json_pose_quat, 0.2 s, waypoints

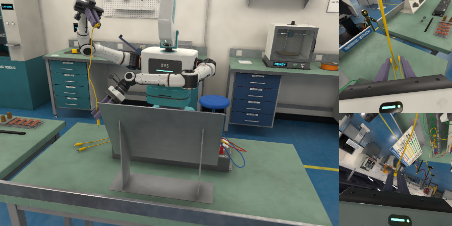R 560 -194 605, 67 62 -41, -74 58 -33, 13. L 545 -244 161, 55 -53 -65, -70 -71 0, 38. Base. Camera 1675 448 725, -89 -24 -39, -27 96 3
{"right": {"position": [0.560, -0.194, 0.605], "rotation": [0.534, -0.446, 0.712, 0.101], "gripper": 0.013}, "left": {"position": [0.545, -0.244, 0.161], "rotation": [0.159, 0.840, -0.342, 0.390], "gripper": 0.038}, "base": [0.000, 0.000, 0.000]}

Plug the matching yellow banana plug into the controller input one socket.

{"right": {"gripper": 0.000}, "left": {"rotation": [0.159, 0.840, -0.343, 0.389]}}
